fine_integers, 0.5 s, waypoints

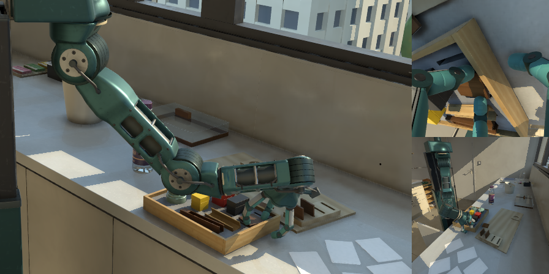R 529 -70 912, -19 37 -91, -57 -79 -20, 53, tips 0 -17 150, 39 22 152, -36 21 155. Base. Camera -145 -1353 1663, 34 87 -35, 94 -34 7
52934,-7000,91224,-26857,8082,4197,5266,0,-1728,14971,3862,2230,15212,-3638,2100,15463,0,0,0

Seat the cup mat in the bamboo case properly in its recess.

52960,-7083,91877,-26907,8077,4089,5375,0,-1880,14972,3962,2330,15212,-3752,2150,15468,-3,0,0
